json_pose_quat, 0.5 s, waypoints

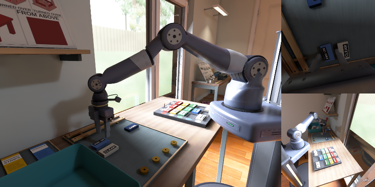R 693 -24 67, -1 -1 -100, -72 69 0, 48. Base. Camera 603 597 395, -12 -96 -24, -99 13 -1
{"arm": {"position": [0.693, -0.024, 0.067], "rotation": [0.006, 0.394, -0.919, 0.003], "gripper": 0.048}, "base": [0.000, 0.000, 0.000]}

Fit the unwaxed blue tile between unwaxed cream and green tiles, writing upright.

{"arm": {"position": [0.707, -0.019, 0.049], "rotation": [0.002, 0.398, -0.917, 0.001]}, "base": [0.000, 0.000, 0.001]}
